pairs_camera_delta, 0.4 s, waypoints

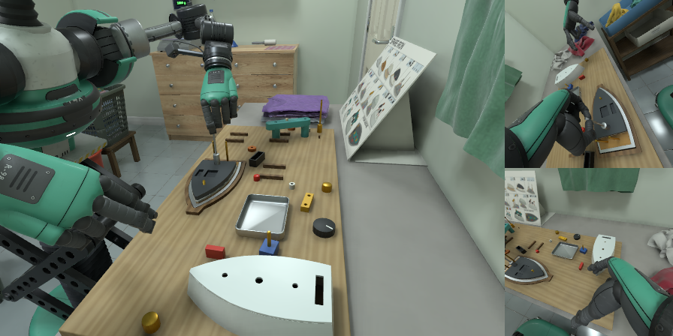R -183 51 362, -1 42 91, 97 23 -10, 96, tips 15 -9 124, 23 102 126, 7 103 125, -10 40 66, -21 39 60. L -83 -79 652, 5 88 48, -2 -48 88, 0, tips 18 -38 106, 19 -52 108, 7 -45 63, -10 -42 56, -22 -42 51. Base. Camera 364, -4 -88 -48

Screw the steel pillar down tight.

R: position x=-1 y=+0 z=+0 thumb thumb_x=+0 thumb_y=+0 thumb_z=+0 index index_x=+0 index_y=+2 index_z=+0 middle middle_x=+0 middle_y=+0 middle_z=+0 ring ring_x=+0 ring_y=+0 ring_z=+0 little little_x=+0 little_y=+0 little_z=+0 | L: position x=-4 y=+2 z=-2 rotation rx=+2.9 ry=+44.4 rz=+25.2 thumb thumb_x=+2 thumb_y=-17 thumb_z=-11 index index_x=+4 index_y=+17 index_z=-13 middle middle_x=+0 middle_y=+0 middle_z=+0 ring ring_x=+0 ring_y=+1 ring_z=+0 little little_x=+0 little_y=+0 little_z=+0 | base forward=+0 left=+0 turn_left=+0.0
